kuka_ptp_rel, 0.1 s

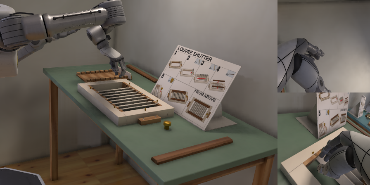R joints 99 33 -95 89 -107 99 -33, 625 -80 94, 17 1 -98, 36 -93 6, 18, tips 17 43 134, 25 79 137, 8 77 137, -11 43 72. L joints -5 31 13 128 -114 11 -89, 517 284 298, 47 -69 56, -85 -52 8, 104, tips 9 10 133, 25 -112 135, 6 -113 135, -11 -113 131. Torso joints 613. Base. Camera -189 -1518 577, 52 79 -33, 84 -53 8

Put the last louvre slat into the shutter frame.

R: PTP_REL {A1 0.58, A2 -1.69, A3 -0.43, A4 -1.25, A5 -1.89, A6 -1.33, A7 -2.55}
R: GRIP(18.9)
L: PTP_REL {A1 0.02, A2 -0.06, A3 0.02, A4 0.03, A5 -0.04, A6 0.07, A7 0.00}
